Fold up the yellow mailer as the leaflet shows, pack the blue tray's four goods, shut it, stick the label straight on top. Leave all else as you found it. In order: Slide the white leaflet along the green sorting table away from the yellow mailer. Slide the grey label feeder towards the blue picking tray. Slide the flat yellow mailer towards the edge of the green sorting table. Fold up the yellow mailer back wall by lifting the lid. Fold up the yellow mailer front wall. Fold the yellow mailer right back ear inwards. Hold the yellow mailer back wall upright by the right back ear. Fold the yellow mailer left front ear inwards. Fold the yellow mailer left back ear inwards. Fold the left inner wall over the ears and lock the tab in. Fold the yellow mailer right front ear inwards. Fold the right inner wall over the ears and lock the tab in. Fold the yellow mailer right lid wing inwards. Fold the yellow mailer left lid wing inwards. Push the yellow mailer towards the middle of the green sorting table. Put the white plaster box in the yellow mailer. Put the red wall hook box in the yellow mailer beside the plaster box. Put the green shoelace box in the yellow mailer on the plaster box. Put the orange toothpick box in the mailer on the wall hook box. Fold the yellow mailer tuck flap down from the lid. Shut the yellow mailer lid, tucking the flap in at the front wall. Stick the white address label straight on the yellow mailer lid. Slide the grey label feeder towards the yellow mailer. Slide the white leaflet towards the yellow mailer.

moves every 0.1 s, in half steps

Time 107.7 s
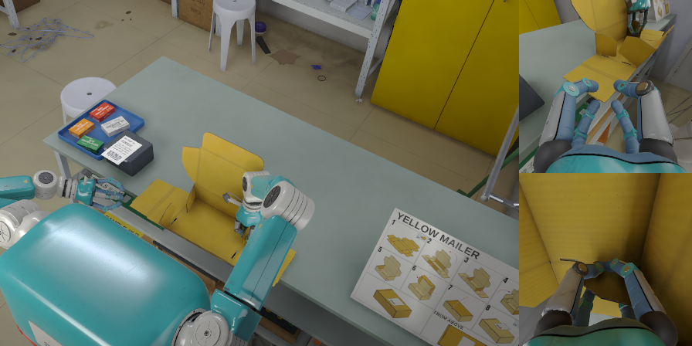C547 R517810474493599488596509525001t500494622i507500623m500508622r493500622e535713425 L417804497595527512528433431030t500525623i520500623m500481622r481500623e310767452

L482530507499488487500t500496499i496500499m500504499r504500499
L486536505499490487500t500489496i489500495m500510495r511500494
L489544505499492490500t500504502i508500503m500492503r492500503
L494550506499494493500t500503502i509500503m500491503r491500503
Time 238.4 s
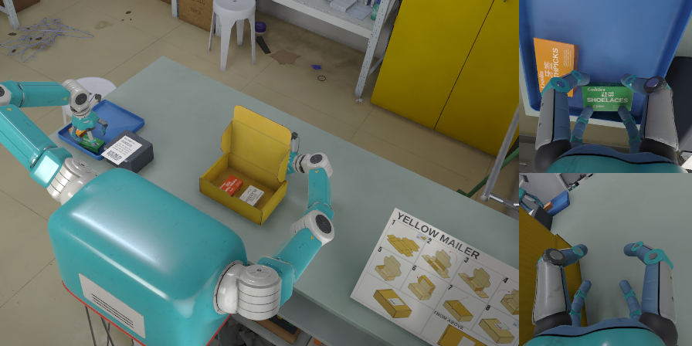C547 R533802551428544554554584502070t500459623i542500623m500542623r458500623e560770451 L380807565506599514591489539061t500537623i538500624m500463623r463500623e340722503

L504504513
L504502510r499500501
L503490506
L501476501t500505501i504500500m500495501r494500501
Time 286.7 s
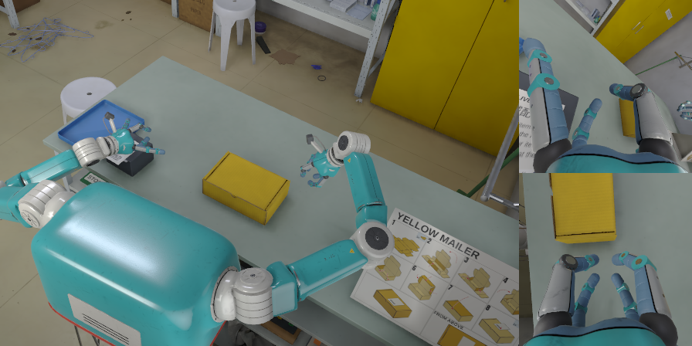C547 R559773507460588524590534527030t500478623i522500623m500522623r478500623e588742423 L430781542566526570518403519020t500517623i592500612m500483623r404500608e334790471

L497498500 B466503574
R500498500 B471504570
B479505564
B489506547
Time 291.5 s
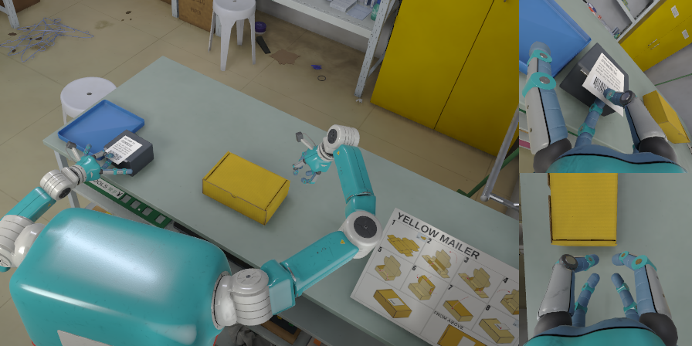C547 R557775511463591520590530531030t500478623i522500623m500522623r478500623e582741429 L404797531552525582514403521000t500505624i587500615m500495624r409500613e333804434

L501486504487500507500
L506474509483500511500
L508468511479498512500
L510458516479500512500
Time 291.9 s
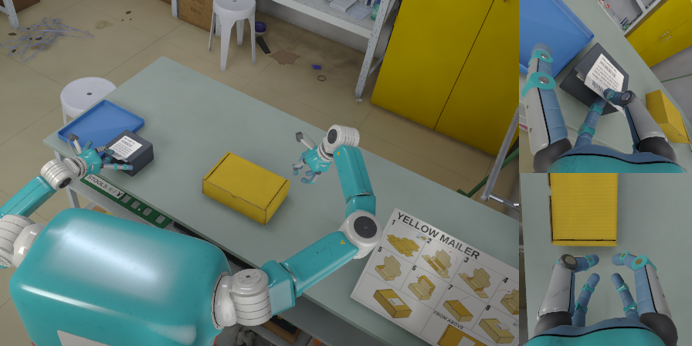C547 R557775511463591520590530531030t500478623i522500623m500522623r478500623e582741429 L405793533549539578521408533000t500505624i586500616m500495624r409500613e332800443

L511448517481500512500e497448575
L510442516483500511500
L510442516484500510500
L510436513486500508500
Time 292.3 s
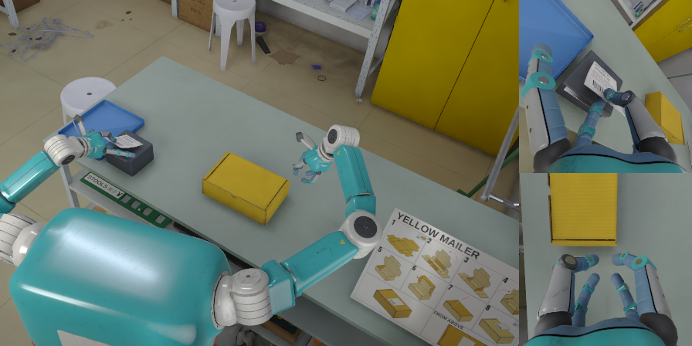C547 R557775511463591520590530531030t500478623i522500623m500522623r478500623e582741429 L407783536546553572528415544000t500505624i586500616m500495624r409500613e333789459

L508430509489500505500
L506438506
L503452503
L500472500
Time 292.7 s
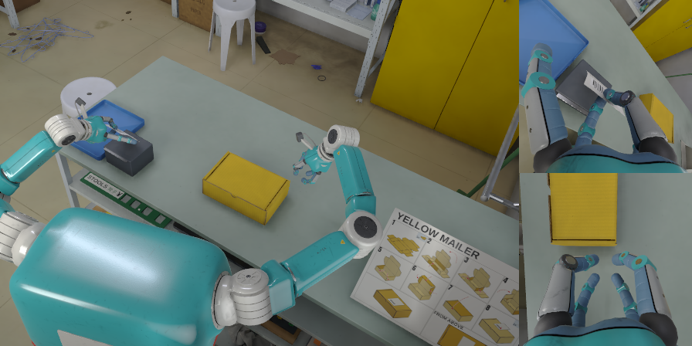C547 R557776511463591520590530531030t500478623i522500623m500522623r478500623e582741429 L409771538544558569531418549000t500505624i586500616m500495624r409500613e335780468

hold
L499496499t500495497m500504497
hold
L503496497
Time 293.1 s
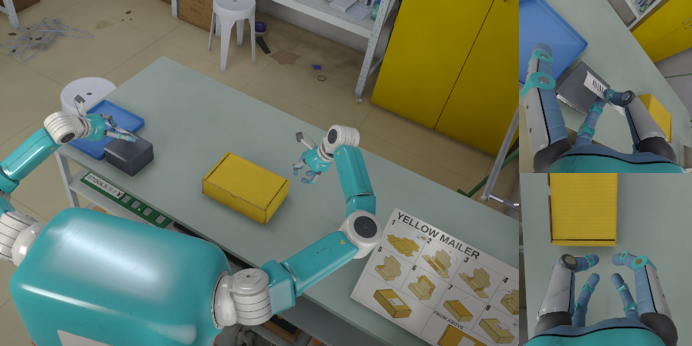C547 R557776511463591520590530531030t500478623i522500623m500522623r478500623e582741429 L409770538544557569531418549000t500505623i586500616m500495623r409500613e335779468

L520494497499500499500
L541488499493500496500
L569480502489500491500
L593476501486502488500
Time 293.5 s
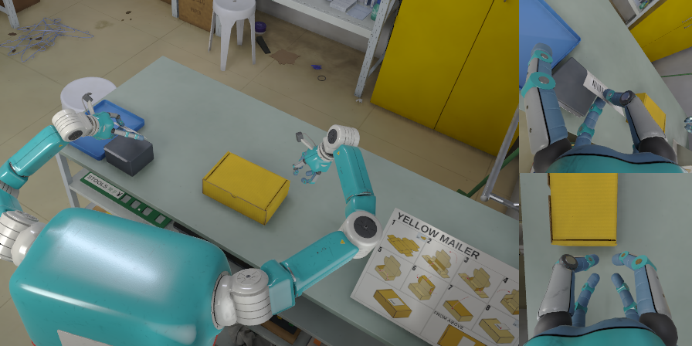C547 R557775511463591520590530531030t500478623i522500623m500522623r478500623e582741429 L417768538546559566528419552000t500505623i586500616m500494623r409500613e342779474

L603476500485502490500
L605478496485500490500
L606480492486500491500
L606484486489502494500
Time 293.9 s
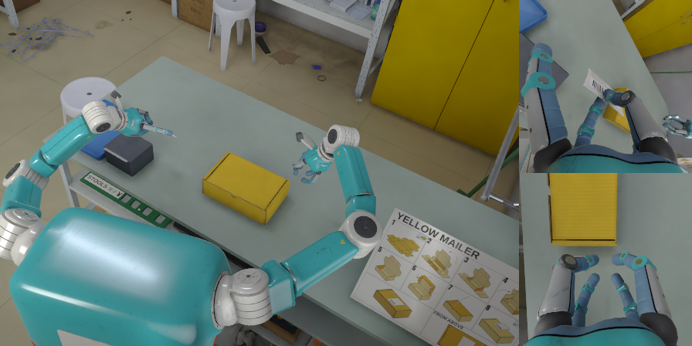C547 R557776511463591520590530531030t500478623i522500623m500522623r478500623e582741429 L440764538551563559523424561000t500505623i586500616m500494623r409500613e360775485

L605488482490502496500
L604492477492500497500e592490520
L605496473494500500500
L604498469496500501500
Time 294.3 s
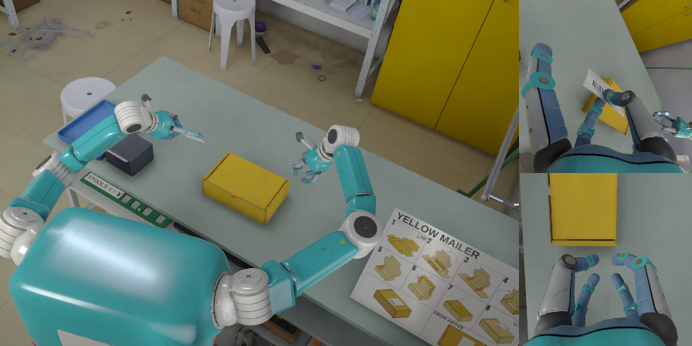C547 R557775511463591520590530531030t500478623i522500623m500522623r478500623e582741429 L460763534552565555522428565000t500505623i586500616m500494623r409500613e380772490

L602496465497500503500
R497496500 L601496460500500506500
R489498508499500496500 L600498456504498507500
R477498519497500494500 L598502452507498507500e579470493
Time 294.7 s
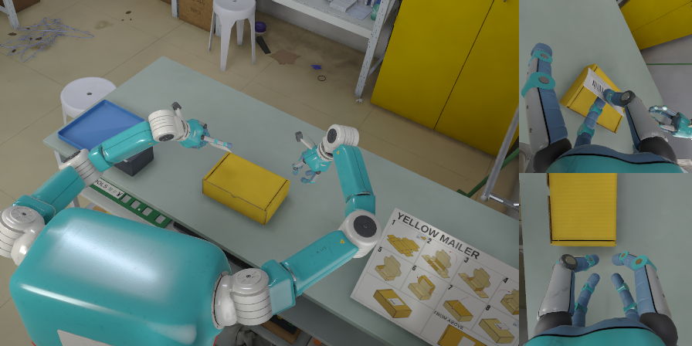C547 R556776512464591520590529531030t500478623i522500623m500522623r478500623e582741430 L485763525549568555524429566000t500505623i586500616m500494623r409500613e398767490

R456498535495500489500 L594510450513498507500e568454495
R440498547492500486500 L593518449517496509500e561440497
R431496556492500483500 L588530450521494507500e564438491
R431498558492500483500 L583538453523494506500e567446483
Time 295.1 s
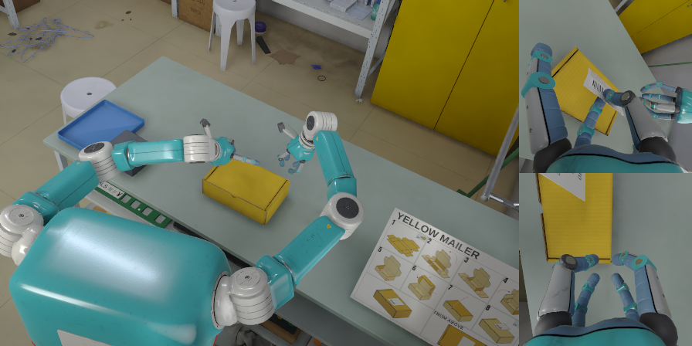C547 R545776522472595515593522530030t500478623i522500623m500522623r478500623e570738443 L505768515543564564527423558000t500504623i586500616m500494623r409500613e413755489

R431498558492500483500 L563532461520496506500e558458480
R433498554493500484500 L543522472514496503500e546470481
R447496540496500487500 L520510486507498502500e523484489
R467496524497500491500
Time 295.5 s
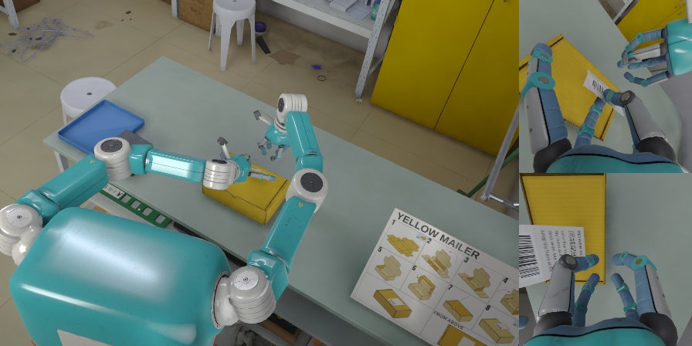C547 R533776532482598510595515529030t500478623i522500623m500522623r478500623e549735456 L514773509540557572527418550000t500504623i586500616m500494623r409500613e423748485

R487496510499500496500 L500498497
L500498497
R500498500
hold
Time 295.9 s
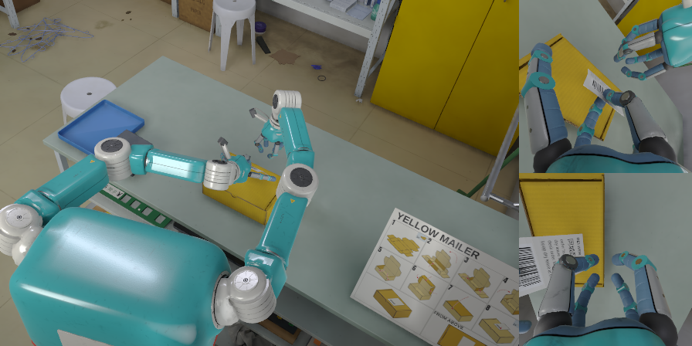C547 R530776534485598508595512529030t500478623i522500623m500522623r478500623e544734458 L515773509539557572528418550000t500504623i586500616m500494623r409500613e423748485

hold
L507502510e500490500
L514508523e509482497
L514514526e507490496
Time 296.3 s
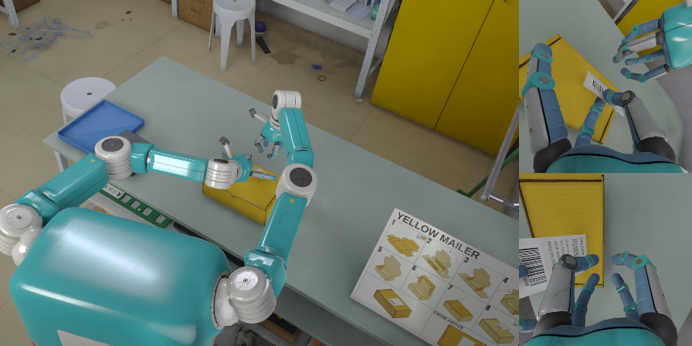C547 R530776535485598508595512529030t500478623i522500623m500522623r478500623e544734458 L516775512539557572528418550000t500504623i586500616m500494623r409500613e424746485

L510522516
L501524499
R499500496499500499500 L493524484e494506503
R493506490499500496500 L488524479e491492506
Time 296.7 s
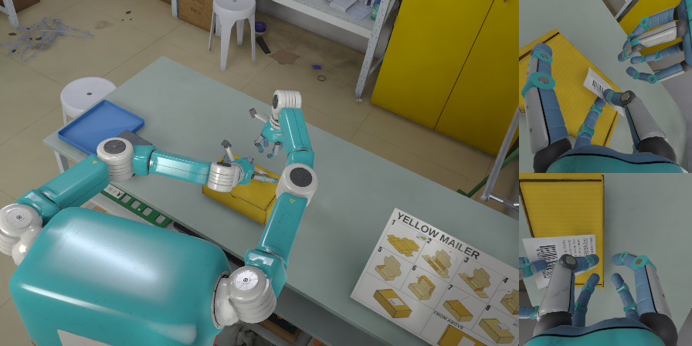C547 R530776534485599508595512528030t500478623i522500623m500522623r478500623e544734458 L517780512540558571528418550000t500504623i586500616m500494623r409500613e424748484

R488516481496500493500 L486524477e491496506
R482534470492502486500 L489528477
R474544461489502480500 L490530481
R475538466492500483500 L493526484
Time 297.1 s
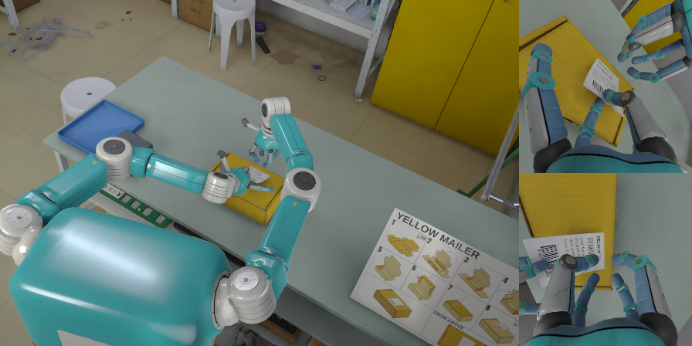C547 R526783529495600503596504527030t500478623i522500623m500522623r478500623e547737457 L514787508539558572528418550000t500504623i586500616m500494623r409500613e423749485

R482524476495500489500 L493522487e500502500
R493510487 L496512490
R496500496499500499500
hold
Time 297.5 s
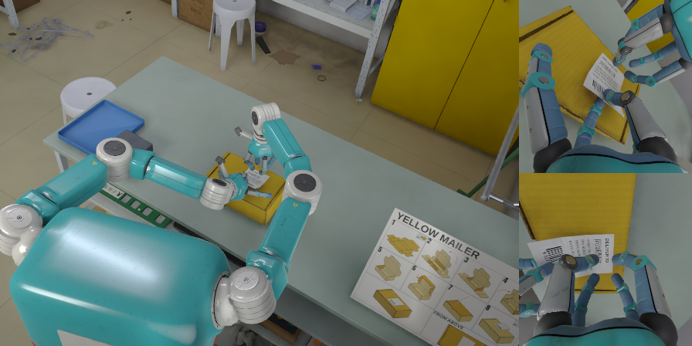C547 R524787526500600500596500527030t500478623i522500623m500522623r478500623e548738457 L513790507539558572528418550000t500504623i586500616m500494623r409500613e423749485

hold
R500498497
hold
R499508496
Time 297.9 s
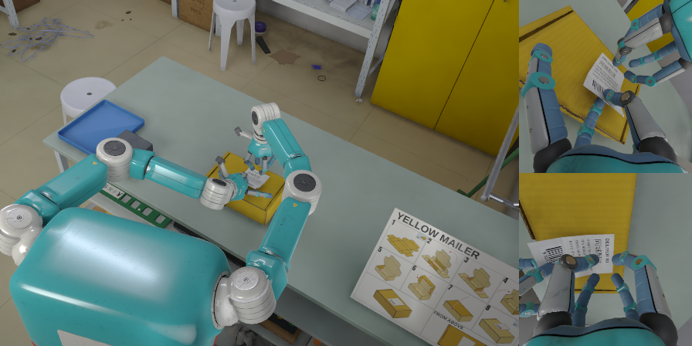C547 R524787526500600500596500527030t500478623i522500623m500522623r478500623e548738457 L513790507539558572528418551000t500504623i586500616m500494623r409500613e423749485

R497518494
R497526494
R497528494 Lt500497498m500503499
R497524494 L500496500t500499499m500501499
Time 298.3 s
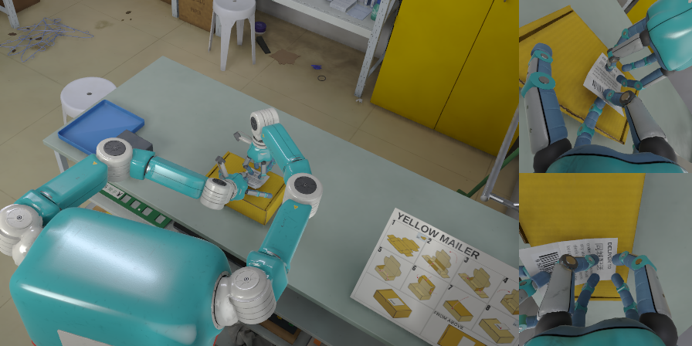C547 R524793525500600500596500527030t500478623i522500623m500522623r478500623e549741457 L513790507539558572528418551000t500505623i586500616m500494623r409500613e423749485

R499518496 Lt500501500m500499500
R500508497 L500494500t500502500m500498500
L500494500t500504500m500497500
R501508499 L500492500t500505500m500496499
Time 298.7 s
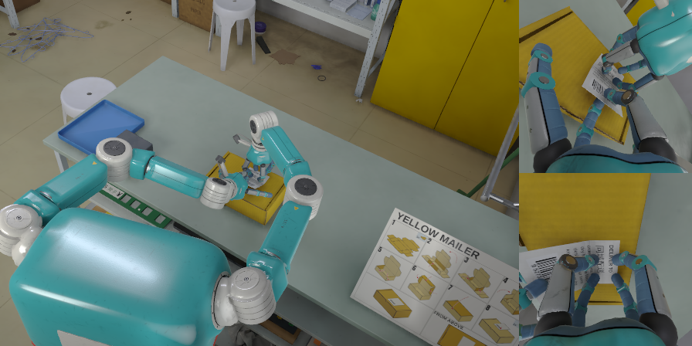C547 R524794525500600501596500527030t500478623i522500623m500522623r478500623e549742457 L514789507539558572528418550001t500507623i586500616m500492624r409500613e423749485

L500490500t500512500i505500497m500487499r498500498
L501490501t500519500i507500495m500478498r496500497
L500490500t500518500i507500495m500476497
L500492497t500512500i506500495m500480496
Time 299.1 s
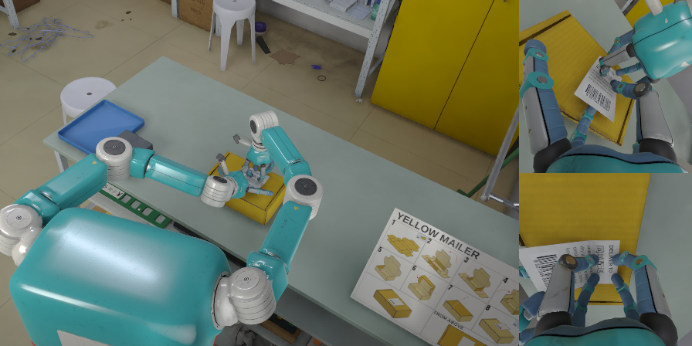C547 R524794525500600500596500527030t500478623i521500623m500521623r478500623e549742457 L514788508539557572528418550039t500524623i592500612m500472623r408500612e423748485

L499492496m500487496r497500497
R501508499 L499494496500502500500r497500497
Ri502500501 L500494494i502500499m500497498r497500497
Lm500500499r498500498
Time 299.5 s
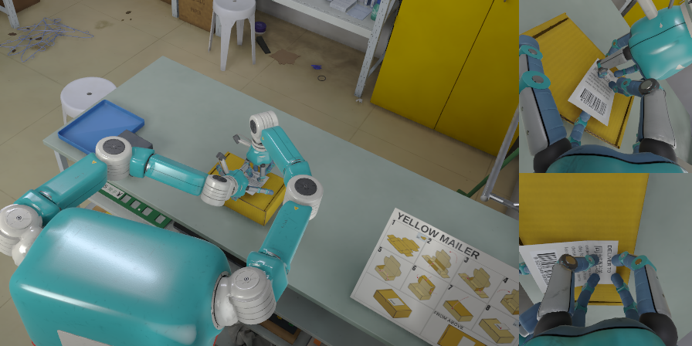C547 R523794525500600500596500527029t500478623i521500623m500521623r478500623e549742457 L514787508540557572528418549055t500530623i596500609m500461621r407500612e422748485

Lm500502501
Rm500502501 Lm500504501
Ri503500501r499500501 L499496496m500505502r496500496
Lm500506501
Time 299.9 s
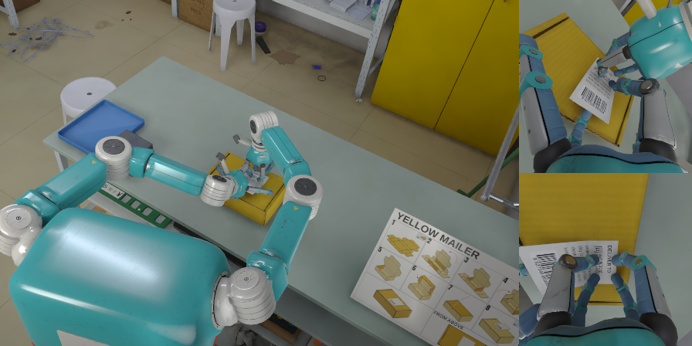C547 R523794525500600500596500527029t500478623i521500623m500521623r479500623e549742457 L514787508540557572528418550052t500530623i596500608m500464622r408500612e422748485

Lm500505501
Rt500499501 L497498494m500505501
Ri504500501 L493498487m500504501
Rm500503501 L489496477
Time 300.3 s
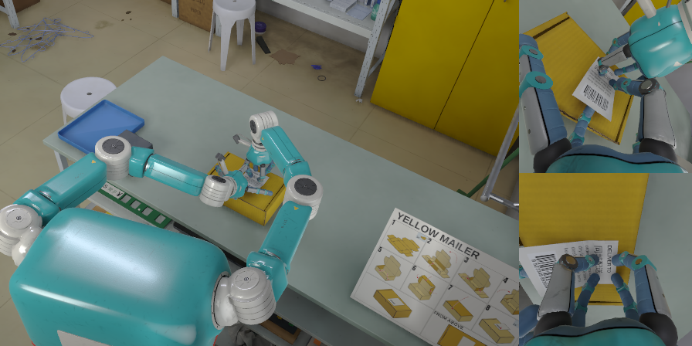C547 R523794525500600500596500527029t500479623i521500623m500521623r479500623e549742457 L513787507540557572528418550047t500530623i596500608m500469624r408500612e422748486

Rr499500501 L485494470m500503499
L483494471m500501499
Ri503500501 L488498479
L493498484m500499500
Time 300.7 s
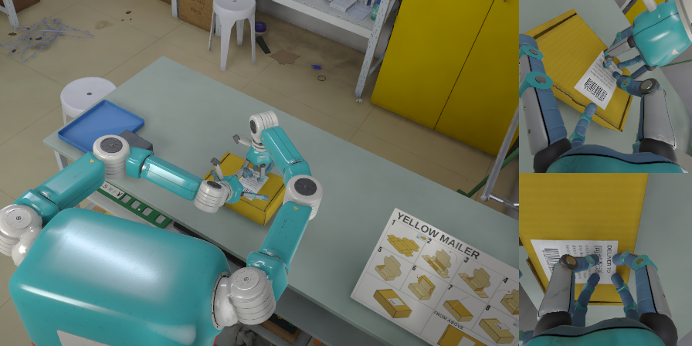C547 R523794525500600500596500527030t500479623i522500623m500521623r479500623e549742457 L510786501540557572528418550045t500530623i596500608m500471623r408500612e421748486

Rm500503502
hold
Ri502500502 L500498500
Rt500499500 Lt500501500m500499500
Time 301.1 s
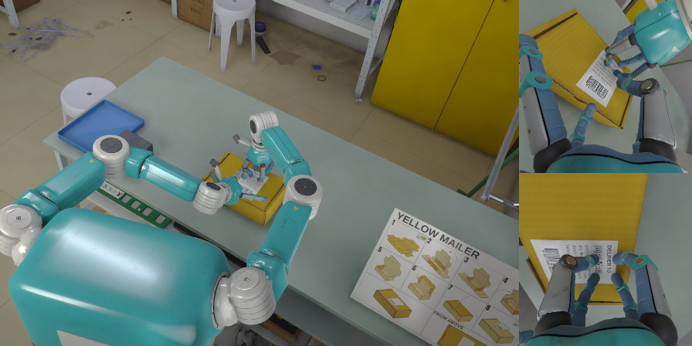C547 R523794525500600500596500527030t500478623i523500623m500521623r479500623e549742457 L510786500540557572528418550045t500530623i596500608m500471623r408500612e421748486

L494496500499504501500t500509500m500491500
L486492500497510503500t500517500m500482500
L473486501496520504500t500524500m500476500
Rt500501500i501500501 L462480501491530506500t500525500m500472500
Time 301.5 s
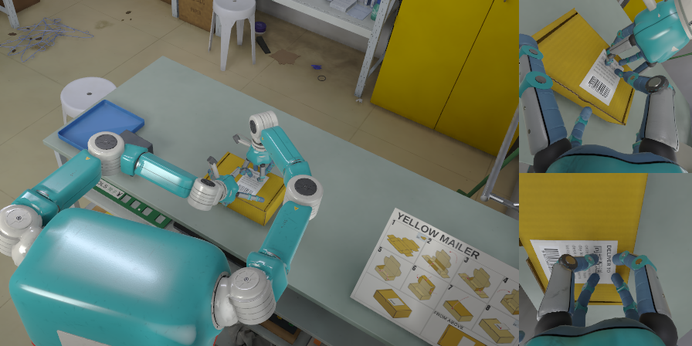C547 R523794525500600501596500527031t500478623i522500624m500521624r478500624e549742457 L507785500544559567533419549076t500546624i596500608m500456624r408500612e415746489

R501500499m500503501 L452478502490536507500t500527500m500472500
R503486497 L449478505491538508500m500480499e409470527
R497478486 L442474515491538511500
R486478469i500500499m500500499r500500499 L433468526488536514500t500503499
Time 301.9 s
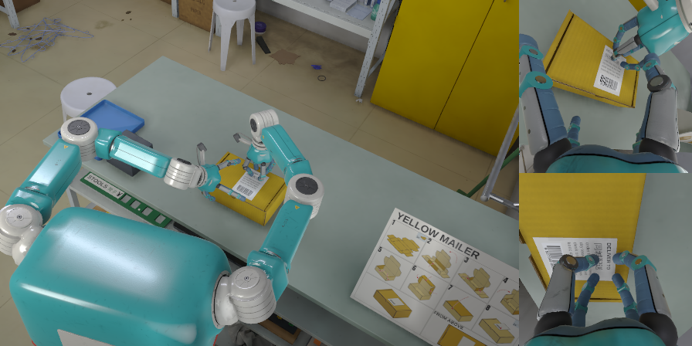C547 R523792524500600500596500527032t500479623i523500624m500524624r478500624e550741456 L496781501556567549551425543126t500572624i596500608m500429623r408500612e396740495

R481492460i499500499m500498499 L423468541488534517500
R479504462 L416466554488532520500
R485514473 L414468558490532521500
R493518487 L414472555490532521500
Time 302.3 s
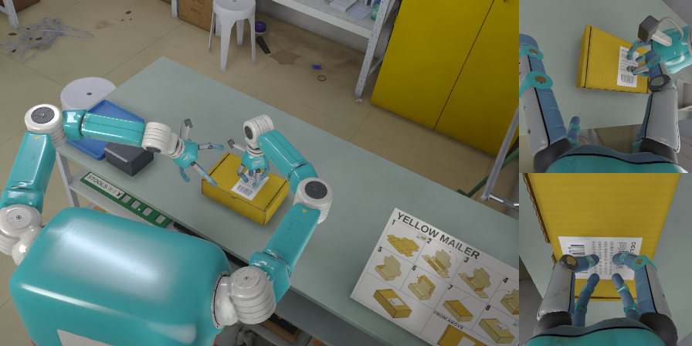C547 R520793517500600500596500527030t500479623i522500624m500522623r478500623e556741453 L479775512556578529570437534126t500573623i596500608m500428623r408500612e376732495

R499508496 L419484551493532521500
R499486499 L424498546497534523500
R493478487 L427508540501534524500
R483480471 L430512537502532523500
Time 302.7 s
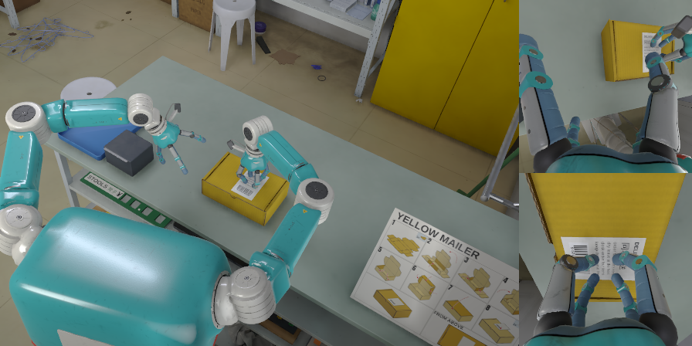C547 R519792515500600500596500527030t500479623i522500623m500522623r478500623e556741453 L462774522548587514585450517126t500573623i596500608m500428623r408500612e367730493

R481492463 L432512536502532523500
R482504464 L433514537502534523500
R488514476 L433514537504534524500
R495520489 L432514536504532524500
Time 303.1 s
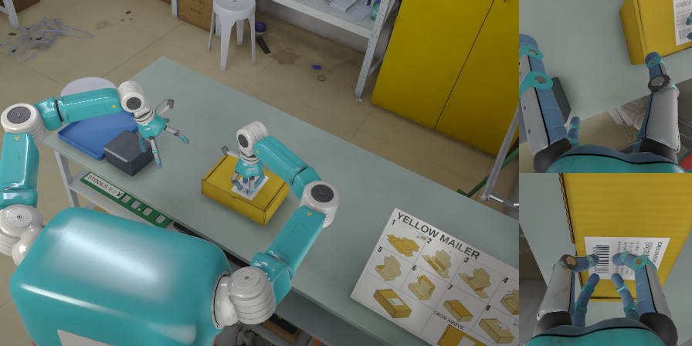C547 R515793509500600500596500527030t500479623i522500623m500522623r478500623e559742451 L447778530535593505594465494126t500573623i596500608m500428623r408500612e364731493

R499506496 L432514536502532523500
R500478500t500499500 L433514537502532523500
R511458497501500504500t500491500i509500500m500509500r491500500 L433514537502532523500
R530450491504500507500t500490500i510500500m500510500r490500500 L434512536504532524500
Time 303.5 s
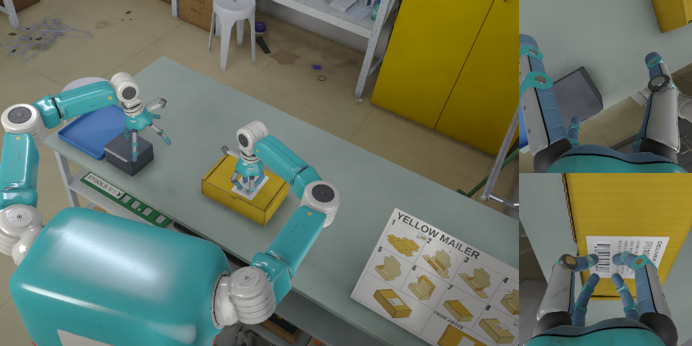C547 R516791509499600501596501527034t500476623i523500623m500523623r477500623e561740451 L432781539520598500594481471126t500573623i596500608m500428623r408500612e365732493

R554454481508500514500 L434512536504532524500
R578464474512500521500 L433512534502532523500
R580476473510500521500 L443512530503528520500
R560484478508500517500 L457508522501522516500
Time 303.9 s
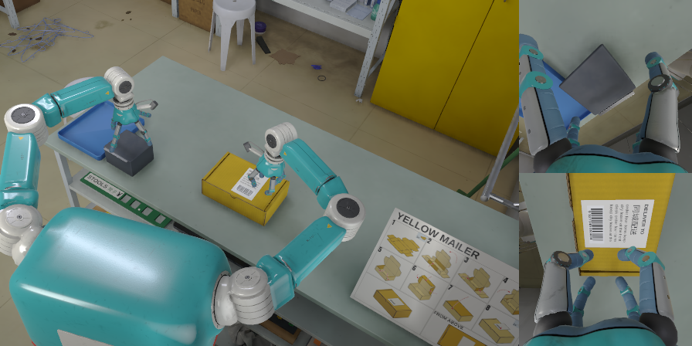C547 R530783504486599508595511528050t500469623i532500623m500531623r468500623e575739439 L418784546504600500587496450126t500573623i596500608m500428623r408500612e366732494

R533488488 L474504514501512510500
R513494496503500503500 L490500504
hold
R500498497
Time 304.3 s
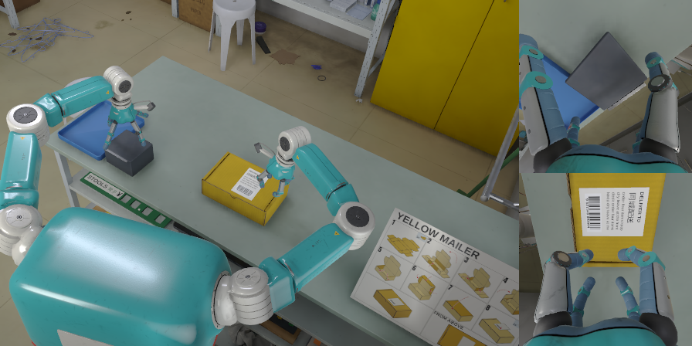C547 R534782503482598510595515528050t500468623i532500623m500532623r468500623e579739434 L415785548500600500584500446126t500573623i596500608m500428623r408500612e367732494

hold
R504498496500500503500 L499504499
R511502495501500504500 L499518499
R526506489506500509500 L500534500
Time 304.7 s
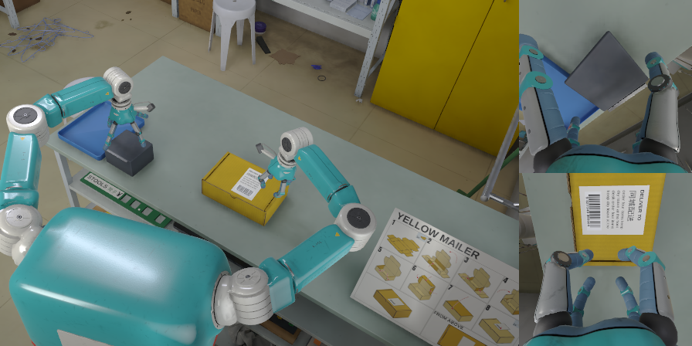C547 R535783503480597511595516528050t500468623i532500623m500532623r468500623e580740433 L415787548500600500584500446126t500573623i596500608m500428623r408500612e367733494

R540508484508500514500 L499546501
R554512478511500520500 L499548501
R558516477512500521500 L500548500
R555520480511500520500 L500540497
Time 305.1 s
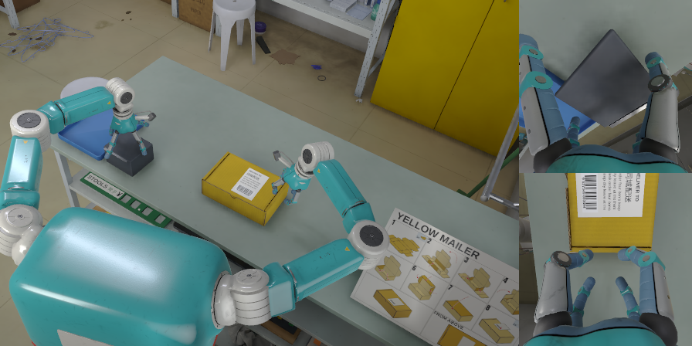C547 R545786499468593518592526530050t500468623i532500623m500532623r468500623e587743421 L415798549500600500584500446126t500573623i596500608m500428623r408500612e367738494

R546522484508500517500 L500532497t500499500m500501500
R528530489507500513500 L499518499t500490500m500509500
R511542495 L499506499t500487500m500512500
R500550500503500503500 Lt500498501m500511500
